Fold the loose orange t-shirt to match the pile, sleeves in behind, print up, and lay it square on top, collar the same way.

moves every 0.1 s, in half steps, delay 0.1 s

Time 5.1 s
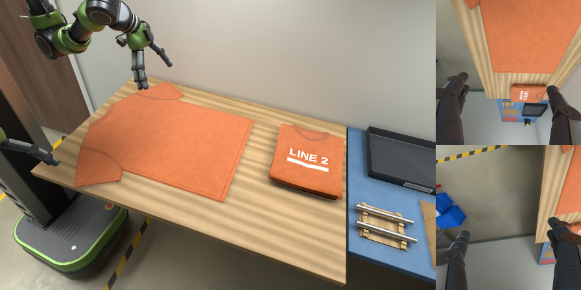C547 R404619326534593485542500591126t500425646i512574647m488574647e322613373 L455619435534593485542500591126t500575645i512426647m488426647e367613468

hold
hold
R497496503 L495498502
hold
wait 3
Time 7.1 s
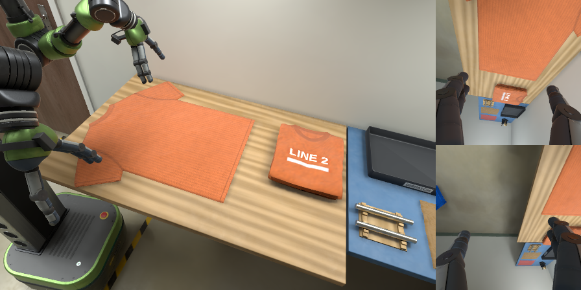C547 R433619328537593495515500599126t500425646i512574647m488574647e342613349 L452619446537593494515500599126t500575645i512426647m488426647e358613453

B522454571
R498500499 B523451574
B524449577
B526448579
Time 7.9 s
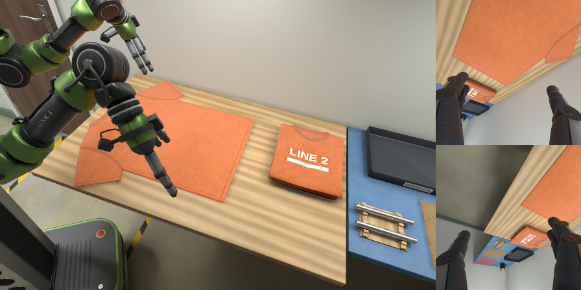C547 R478619346535593512469500595126t500425646i512574647m488574647e387613324 L441619460536593512469500595126t500575645i512426647m488426647e354613425

B527446583
B526446583
B526447581
B525448579
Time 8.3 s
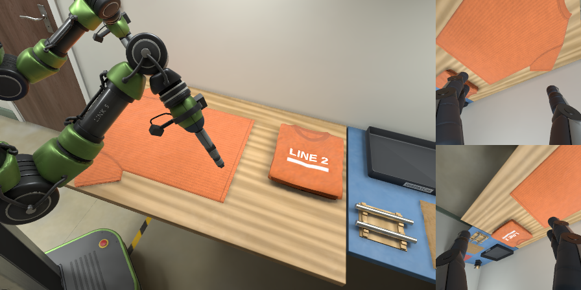C547 R497619364531593521446500584126t500425646i512574647m488574647e415613320 L432619465531593521446500584126t500575645i512426647m488426647e358613409

B525449577
B524451575
B522453572
B521455568
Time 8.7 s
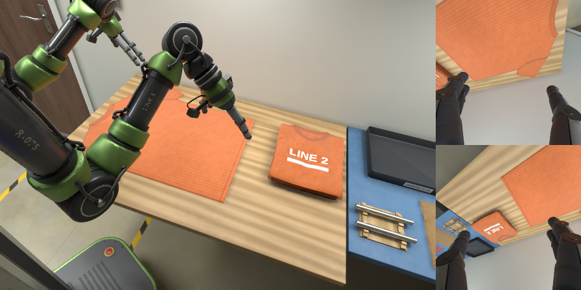C547 R511619385525593527427500569126t500425646i512574647m488574647e441613323 L424619468526593528427500569126t500575645i512426647m488426647e364613396

B520458564
B518461560
B516464555
B515467550
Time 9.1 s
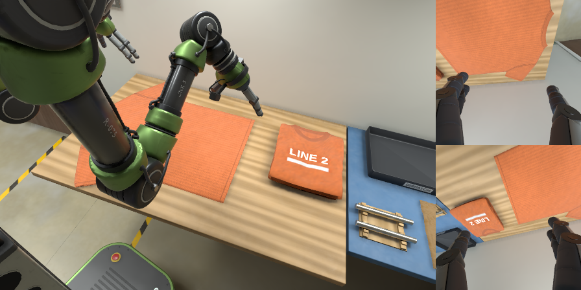C547 R518619405519593532415499553126t500425646i512574647m488574647e462613330 L416619469520593532415500553126t500575645i512426647m488426647e372613386

B514470544
B511474539
B509478533
B508482527
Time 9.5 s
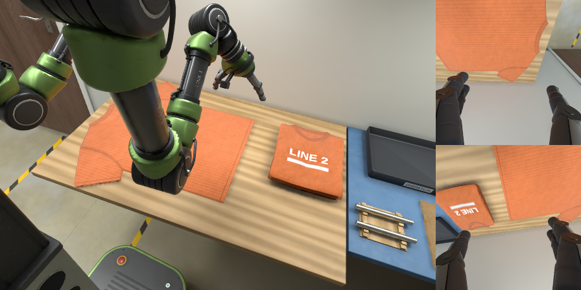C547 R520619419515593534409500540126t500425646i512574647m488574647e475613337 L411619468515593535408500540126t500575645i512426647m488426647e379613380

B506486520
B504491514
B502495508
hold
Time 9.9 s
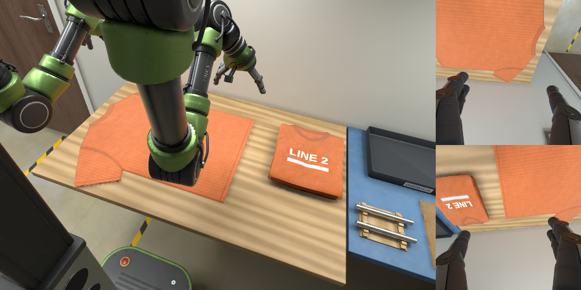C547 R521619426512593535406499534126t500425646i512574647m488574647e481613341 L408619468513593535406500534126t500575645i512426647m488426647e382613378

hold
hold
hold
hold
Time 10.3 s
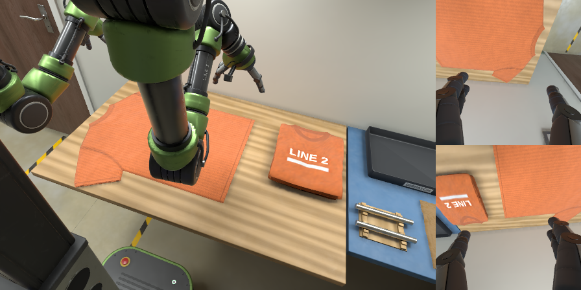C547 R520619427512593535406500534126t500425646i512574647m488574647e482613341 L407619468513593536406500534126t500575645i512426647m488426647e382613378

hold
R501502498 L501502498
R499510497e499512502 L499510497e500512500
R497526497e499528502 L497526497e502528501
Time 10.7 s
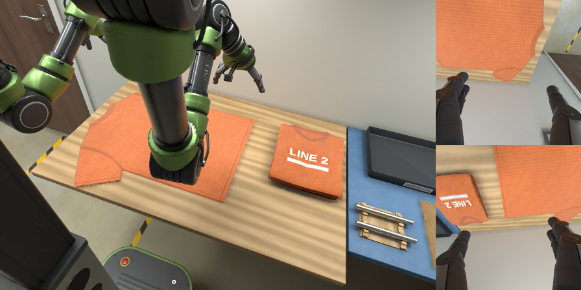C547 R521619427512593535406500534126t500425646i512574647m488574647e482613341 L408619468512593535406500534126t500575645i512426647m488426647e382613378

R497544497e500544500 L499544497e500544500
R499558497e499552497 L499558497e499552497
R501566498e500556496 L501566498e497556497
R501562498e499556497 L501562498e499556497
